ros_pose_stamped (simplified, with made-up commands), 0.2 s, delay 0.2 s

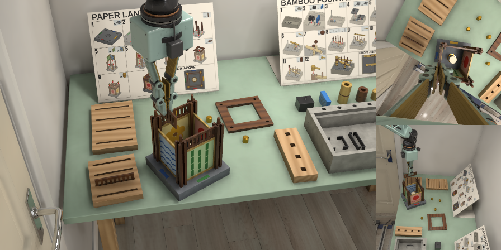R 693 -363 275, 2 0 -100, -90 -44 -1, 4. Base. Camera 774 563 1019, -11 -74 -66, -99 16 -1
pose: {position: {x: 0.6933, y: -0.3632, z: 0.2754}, orientation: {x: -0.848, y: 0.530, z: -0.007, w: 0.005}}
gripper: {position: 0.0036}
base: {forward: 0.0000, left: 0.0000, turn_left: 0.000}

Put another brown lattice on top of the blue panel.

pose: {position: {x: 0.6873, y: -0.3651, z: 0.2612}, orientation: {x: -0.848, y: 0.530, z: -0.001, w: 0.001}}
gripper: {position: 0.0000}
base: {forward: -0.0001, left: 0.0000, turn_left: 0.000}
